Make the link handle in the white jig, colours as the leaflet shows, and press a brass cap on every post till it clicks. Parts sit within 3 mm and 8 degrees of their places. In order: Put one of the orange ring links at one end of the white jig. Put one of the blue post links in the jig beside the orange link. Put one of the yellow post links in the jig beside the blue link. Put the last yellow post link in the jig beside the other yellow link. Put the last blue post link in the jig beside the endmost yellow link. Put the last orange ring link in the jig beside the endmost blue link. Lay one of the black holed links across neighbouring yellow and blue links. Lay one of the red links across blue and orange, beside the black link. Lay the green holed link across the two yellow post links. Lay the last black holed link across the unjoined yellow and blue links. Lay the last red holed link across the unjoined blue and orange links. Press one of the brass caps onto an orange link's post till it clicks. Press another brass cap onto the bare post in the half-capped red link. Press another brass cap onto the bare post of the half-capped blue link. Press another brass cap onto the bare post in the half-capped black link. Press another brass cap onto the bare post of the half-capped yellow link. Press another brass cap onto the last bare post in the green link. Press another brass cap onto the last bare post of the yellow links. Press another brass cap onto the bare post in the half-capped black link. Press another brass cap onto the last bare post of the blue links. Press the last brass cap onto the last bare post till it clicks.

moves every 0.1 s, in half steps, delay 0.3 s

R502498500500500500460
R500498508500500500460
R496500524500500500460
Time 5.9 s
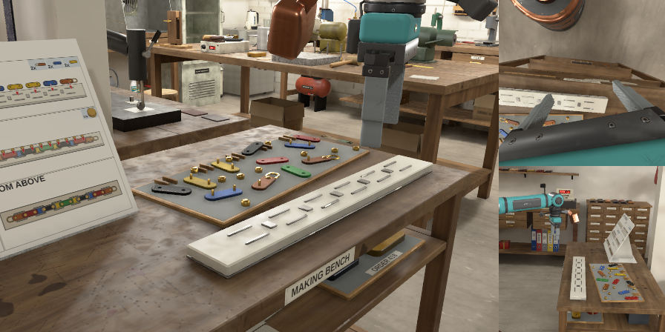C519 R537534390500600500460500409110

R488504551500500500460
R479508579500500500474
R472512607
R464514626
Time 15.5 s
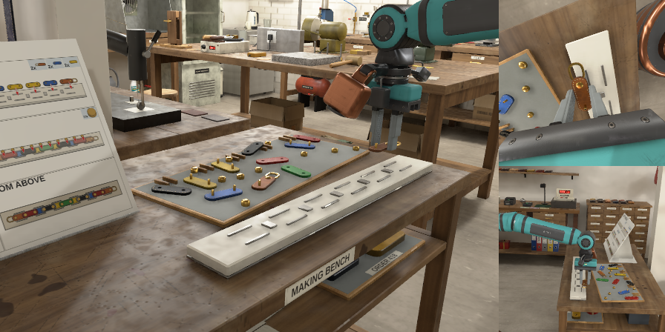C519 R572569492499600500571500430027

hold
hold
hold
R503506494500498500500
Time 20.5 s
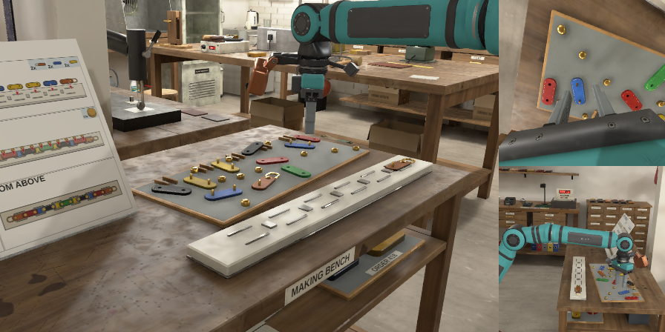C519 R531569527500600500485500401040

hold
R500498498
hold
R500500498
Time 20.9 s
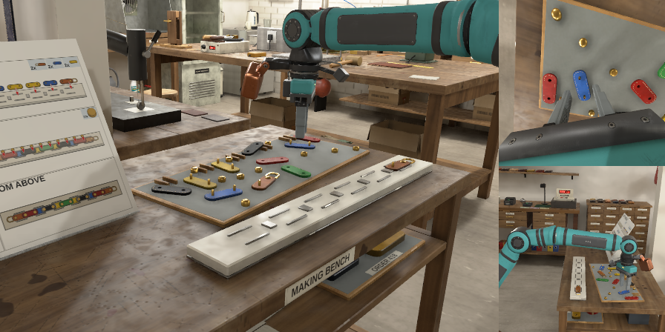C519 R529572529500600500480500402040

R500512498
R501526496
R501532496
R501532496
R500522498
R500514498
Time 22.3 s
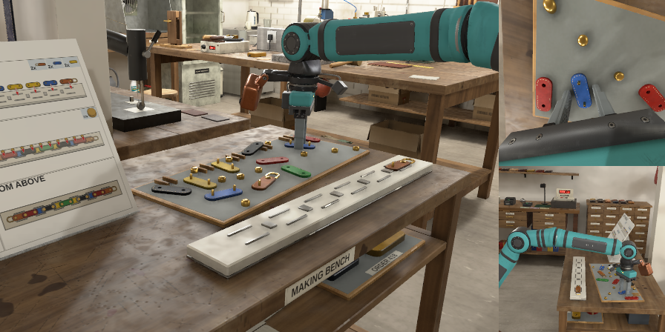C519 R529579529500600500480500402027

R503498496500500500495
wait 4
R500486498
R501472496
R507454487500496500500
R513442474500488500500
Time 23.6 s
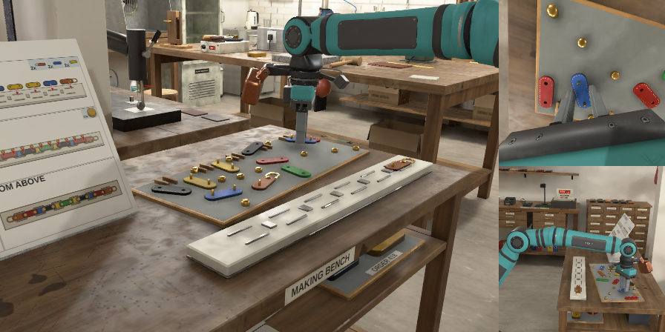C519 R530572526500600500485500401027

R556486397500448500500
R557492393500446500500
R557496393500446500500
R559498393500446500500
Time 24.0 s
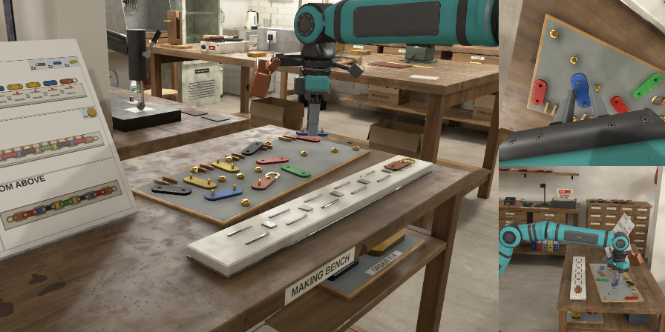C519 R536568515500600500504500400027

R559498393498446500500
R559496393498446500500
R559498393498446500500
R556498395500446500500
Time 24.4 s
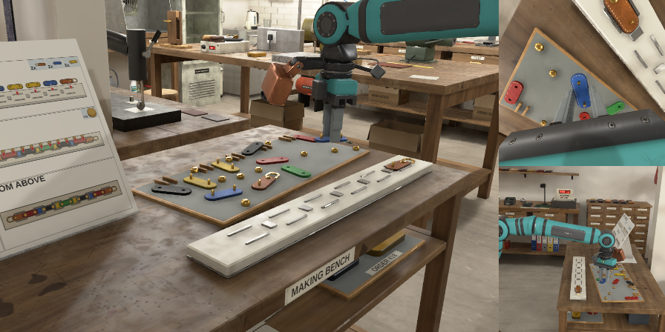C519 R545567500500600500532500405027

R555502401500450500500
R549508412500454500500
R540516428500464500500
R528522446498474500500
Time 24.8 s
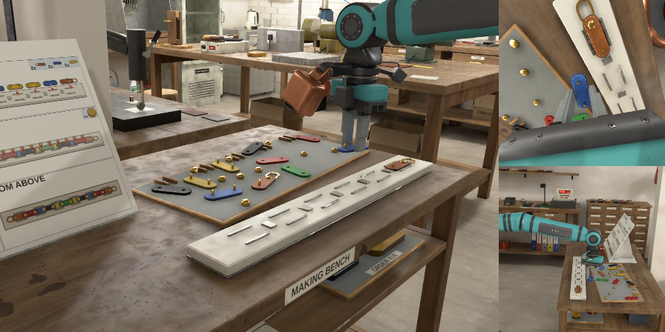C519 R553568484500600500557500418027

R516518466498484500500
R510510481
hold
hold
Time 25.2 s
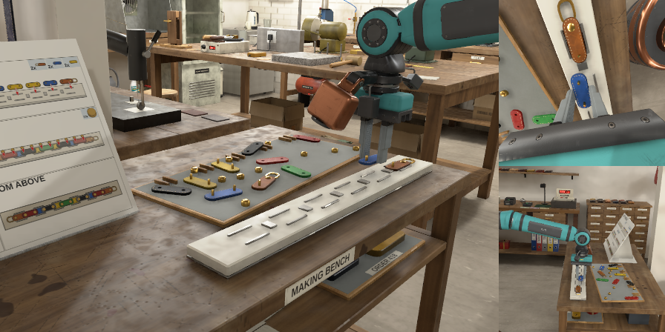C519 R559570474500600500571500430027

hold
hold
R500508498
R500516498502500500500
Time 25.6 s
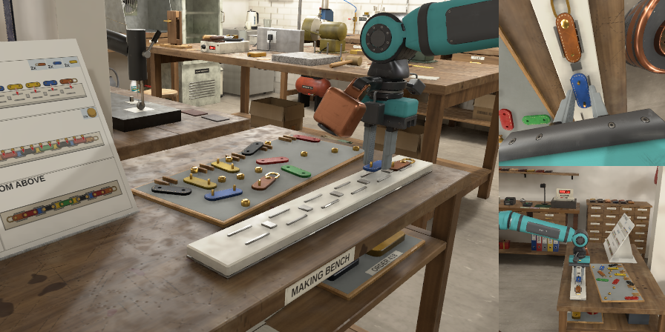C519 R560571472500600499573500432027

R500522498
R500520498
R500514498
R500510498
hold
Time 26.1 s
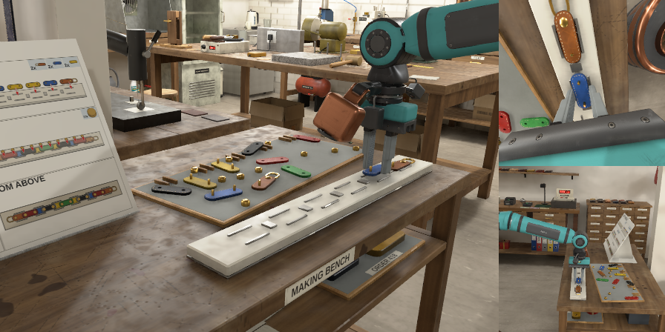C519 R560574472500600500573500432027

hold
hold
R503500496
R503498496
hold
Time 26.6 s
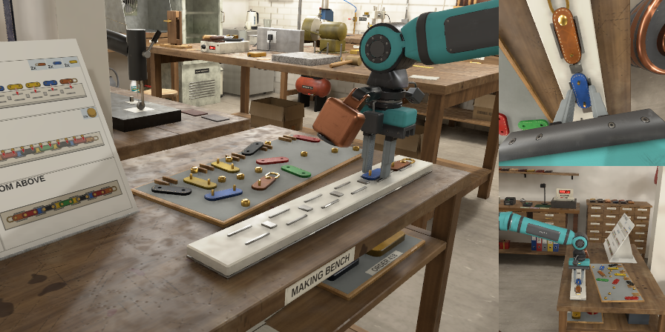C519 R560575472500600500573500432027

R503498496
hold
R503498496
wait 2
R500498498500500500513
hold
R500498498
hold
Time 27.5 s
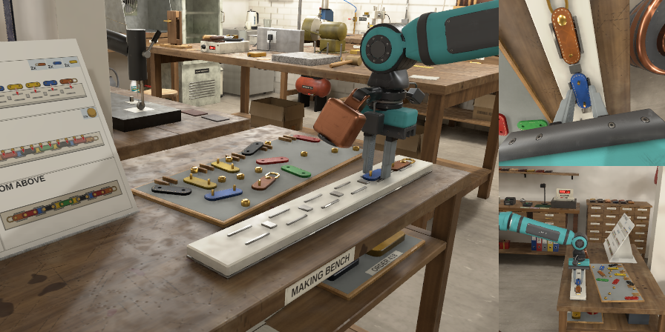C519 R560576472500600500573500432035

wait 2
R502484498
R500472498
R494460499500504500500
R484458501500510500500
R469462504500522500500
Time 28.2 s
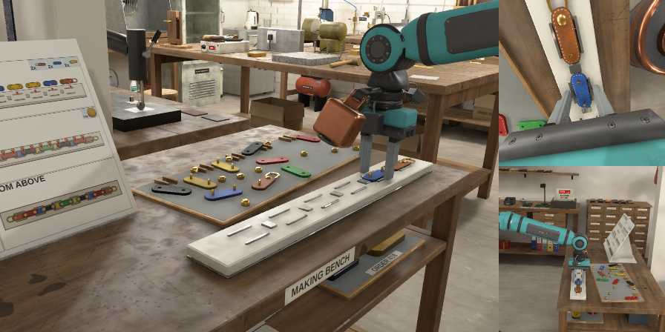C519 R560575472500600500573500432040

R454470506500532500500
R441478509500540500500
R433486510500546500500
R429492511500550500500
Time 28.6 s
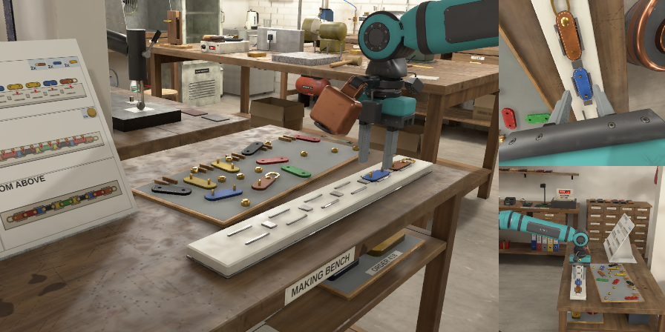C519 R557569473500600500569500428040

R427496511500552500500
R424496512500552500500
R422496512500552500500
R422498512500552500500
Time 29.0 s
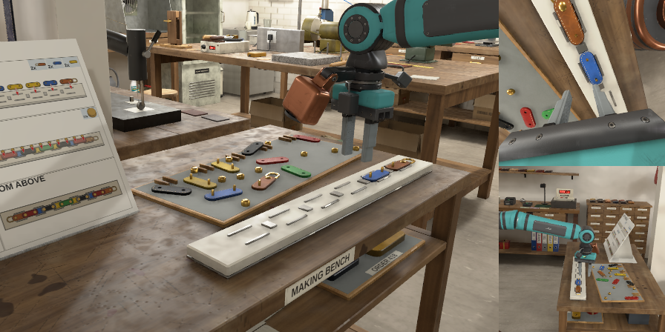C519 R547567475500600500550500413040

R424498512502552500500
R425498510502552500500
R425496510502550500500
R425498510500550500500
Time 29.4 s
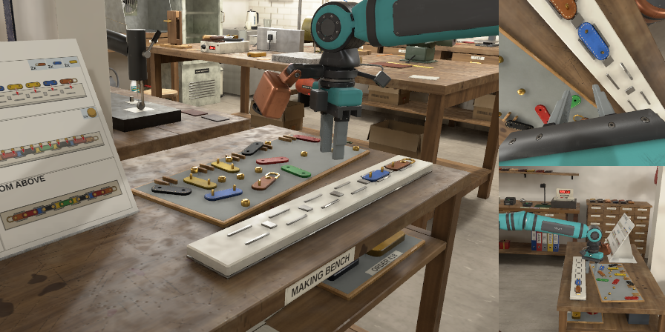C519 R536567477500600499525499403040

R424496512500552502500
R424498512500552502500
R424498512502552502500
R425498510502552500500
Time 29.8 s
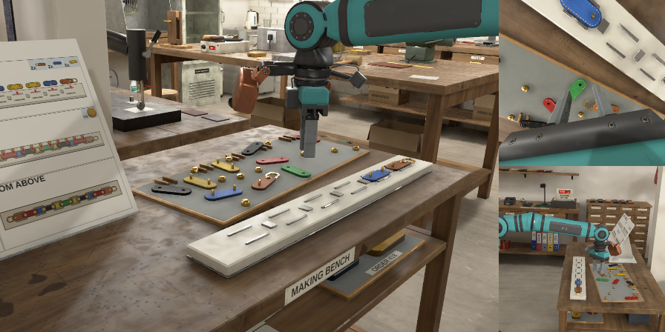C519 R524567479501600500499500400040

R424498512502552500500
R424498512500552500500
R424498512500552500500
R423498510500552500500
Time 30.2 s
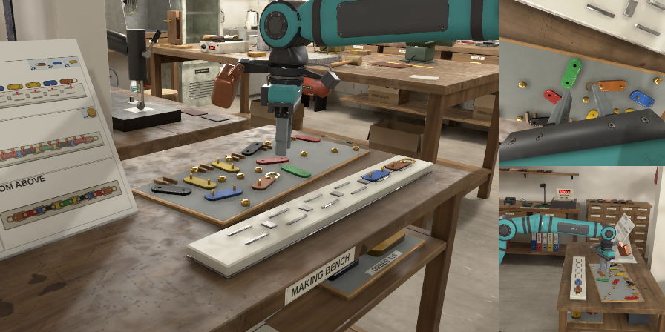C519 R513567481500600500472500404040

R425500510500550500500
R429506509500548500500
R437512511500542500500
R450520507500534500500
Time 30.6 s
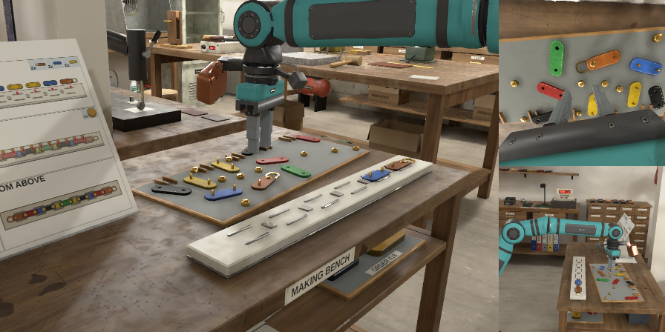C519 R501567483500600500447500415040

R462524505502526500500
R477520502
R490512500
hold
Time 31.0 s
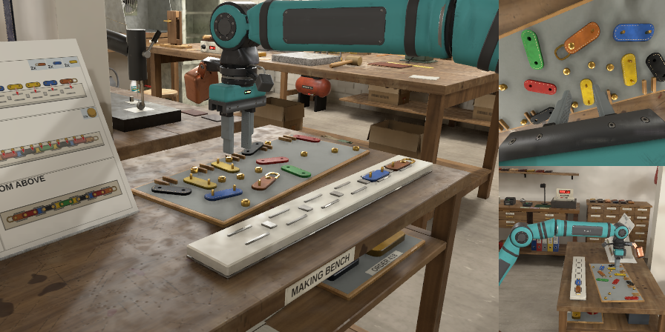C519 R492570484501600499430500429040

hold
hold
hold
R500512498500498500500
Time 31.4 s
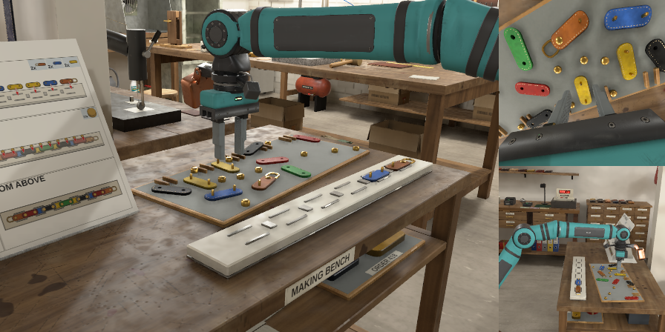C519 R490572485500600500426500432040

R500526498500496502500
R500534498
R502532498
R502522498
R502514498
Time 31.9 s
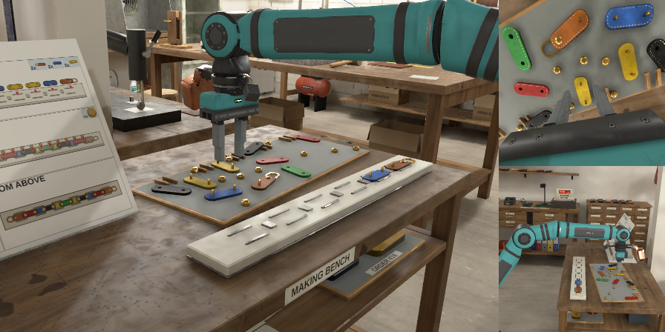C519 R490574485500600500427500432040

R500506498
hold
hold
R500498498500500500484
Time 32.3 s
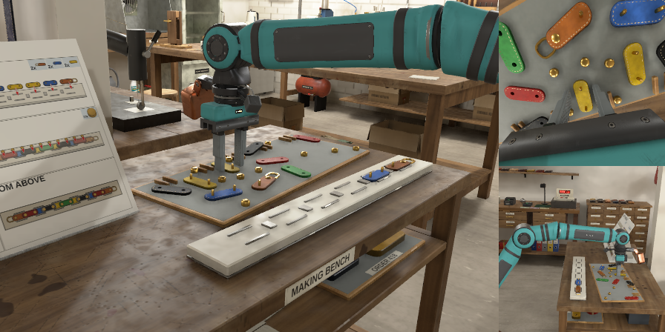C519 R490578485500600500428500431040

hold
hold
hold
hold
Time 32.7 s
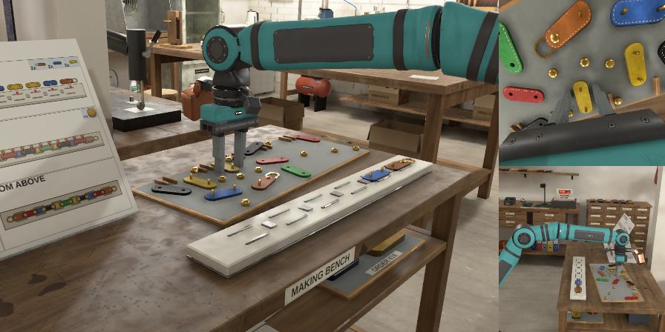C519 R490579485500600500428500431027

R502498498500500500495
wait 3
R500486498
R503472496
R507454493500506500500
R516444489500512500500
R528444483500522500500
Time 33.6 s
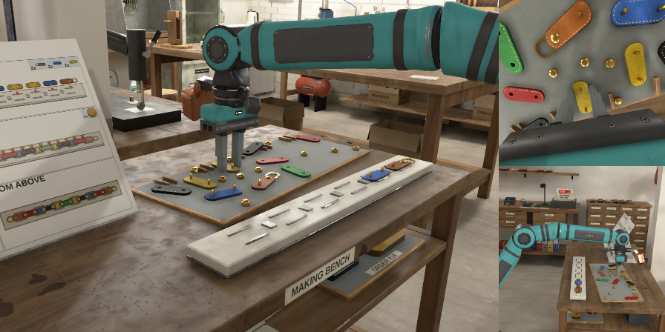C519 R490578485500600500428500431027

R539450477500530500500
R550464471500540500500
R558476464500546498500
R562486463500548498500
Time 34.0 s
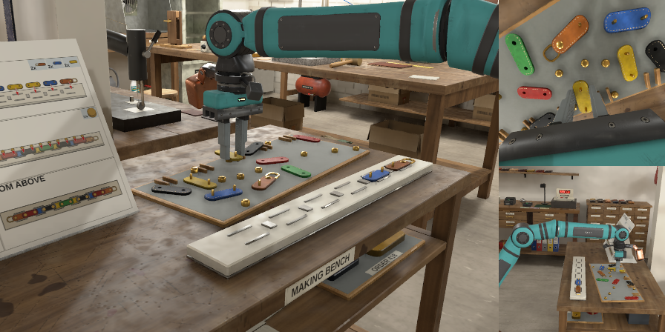C519 R493570483500600500422499438027

R564492461500550498500
R564496461500550500500
R564496461500552500500
R564496461500552500500
